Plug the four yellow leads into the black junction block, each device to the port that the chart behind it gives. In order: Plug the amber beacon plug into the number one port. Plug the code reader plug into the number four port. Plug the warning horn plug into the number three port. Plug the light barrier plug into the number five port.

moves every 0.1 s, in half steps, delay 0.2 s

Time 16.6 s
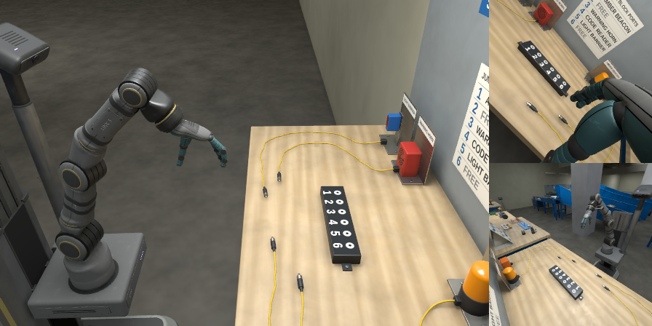C533 R471622438500600500600500500081t513490603i518589604m503590605e396634451

hold
Rm500499500
Ri498500500m500484499
Ri496500500m500463488
Ri496500500m501453468
Ri497500500m502464463
Rm501483472
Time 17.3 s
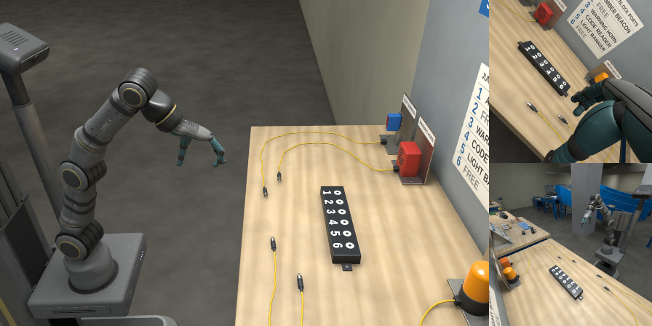C533 R471622438500600500600500500065t513490603i514589604m504546585e396634451

Rm501496488
Rm500498494
Rm500500496
R502502500t500506501i500495501m500500497
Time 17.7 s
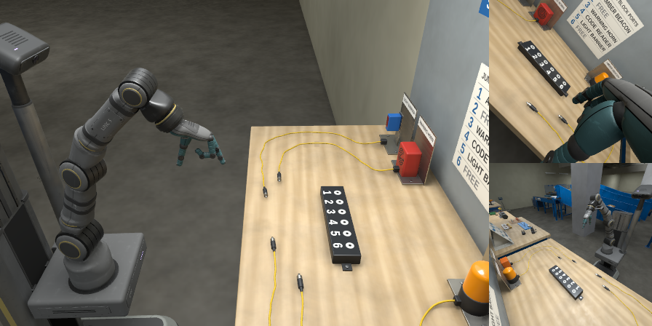C533 R471622438500600500600500500061t513489603i513589604m505537565e396634451

R500508500t500511501i500489501
R500510500t500512501i500488501
Rt500513500i500487500
Rt500512500i500487500
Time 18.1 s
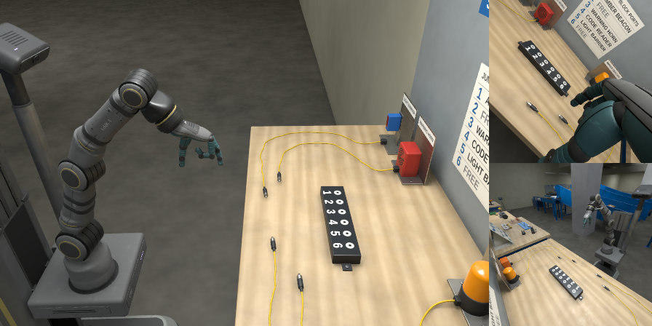C533 R471623438500600500600500500046t513499605i513579605m505537563e394633452

Rt500512500i500488500
Rt500513500i500488500
Rt500511500i500489500
Rt500508500i500495500
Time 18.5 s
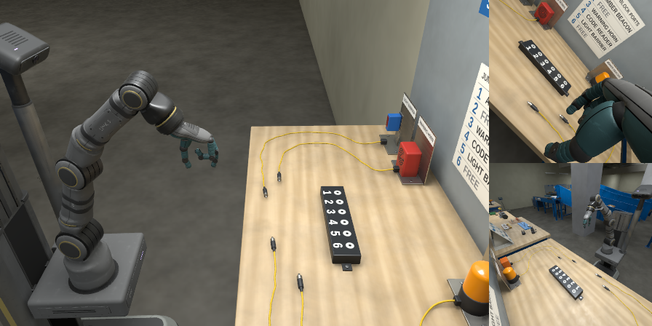C533 R471624438500600500600500500024t513513605i513564605m505537563e393633452

Rt500502500i500495500
R504498497t500503500
Rt500503499i500495499
Rt501514496i501486496m500500498
